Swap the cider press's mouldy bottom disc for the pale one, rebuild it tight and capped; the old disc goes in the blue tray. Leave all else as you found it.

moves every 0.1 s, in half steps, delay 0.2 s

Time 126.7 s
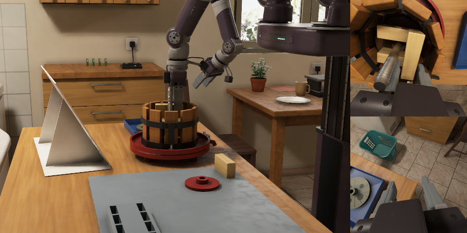C514 R525584724449573545566500575054e544475708 L503586619500600500493500600035e541473603

L502454499
L506438492500504500500
L513440478500512500500
L525458457500526500500
L539484431500542500500
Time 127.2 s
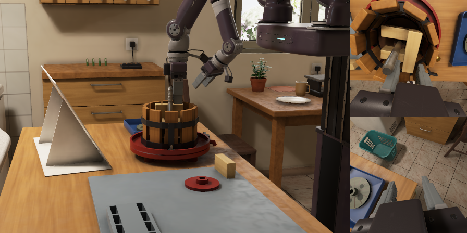C514 R525584724449573545566500575054e544475708 L503579618500600500495500600035e543467602

L549504412499552498511
L555514404499556498500
L557522403498556501500
L555528404498556501500
L554536406497554499500
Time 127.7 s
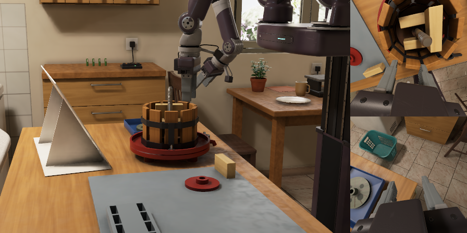C514 R525584724449573545566500575054e544475708 L512575600500600501533499594046e546457591

L552544409499552498500
L551552412500552500500
L551556412498550501500
L549556412498548501500
L548554415498546501500
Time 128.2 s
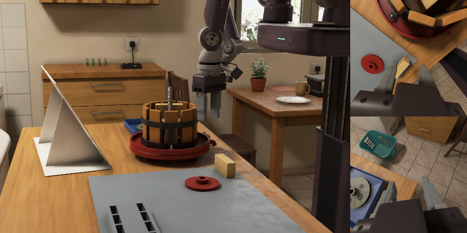C514 R525584724449573545566500575054e544475709 L526586575500600501574499567046e545462574

L543546425498540501500
L534534445500528500500
L519520465500516500500
L505508483500508500500
Le523506505
